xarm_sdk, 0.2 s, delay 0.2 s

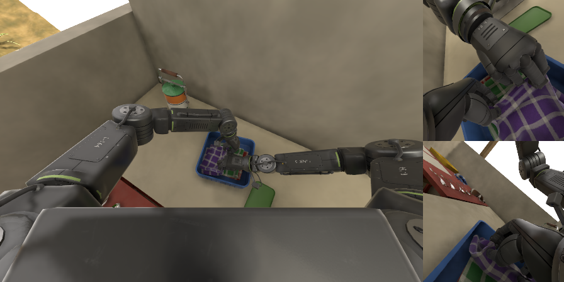R 332 -50 872, 10 38 -92, 24 89 39, 0, tips 13 35 103, 19 48 105, 5 48 104, -8 36 47, -18 35 43. L 421 -70 873, 10 37 -92, 25 89 39, 0, tips 14 -35 103, 19 -48 104, 5 -47 104, -9 -36 47, -18 -35 43. Base. Head 0 60. Camera 121 -1 1481, 50 0 -87, 0 -100 0
right.set_servo_cartesian([331.8, -49.9, 871.7, 156.9, -0.2, 164.7])
right.set_gripper_position(1)
right.move_thumb(12.8, 35.3, 102.6)
right.move_index(19.0, 48.3, 104.9)
right.move_middle(5.4, 47.6, 104.2)
right.move_ring(-8.4, 36.3, 47.2)
right.move_little(-18.1, 35.2, 42.7)
left.set_servo_cartesian([420.7, -70.0, 873.2, 157.2, -0.3, 164.4])
left.set_gripper_position(0)
left.move_thumb(13.9, -35.0, 102.5)
left.move_index(18.9, -47.8, 104.4)
left.move_middle(5.0, -47.1, 103.8)
left.move_ring(-8.6, -36.0, 47.2)
left.move_little(-18.1, -35.3, 43.0)
base.move(0.0, 0.0, 0.0)
head.move(0.0, 59.9)

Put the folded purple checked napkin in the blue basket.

right.set_servo_cartesian([331.8, -60.2, 865.0, 156.9, -0.2, 164.7])
right.set_gripper_position(0)
right.move_thumb(14.1, 47.4, 97.5)
right.move_index(18.0, 41.2, 102.4)
right.move_middle(4.9, 41.4, 101.1)
right.move_ring(-8.9, 35.8, 46.8)
right.move_little(-17.6, 34.4, 43.2)
left.set_servo_cartesian([420.5, -84.3, 866.0, 157.3, -0.2, 164.4])
left.move_thumb(14.7, -46.9, 97.5)
left.move_index(18.0, -41.2, 101.9)
left.move_middle(4.4, -42.0, 101.6)
left.move_ring(-8.9, -35.4, 46.8)
left.move_little(-17.8, -35.3, 43.0)
head.move(0.1, 59.9)
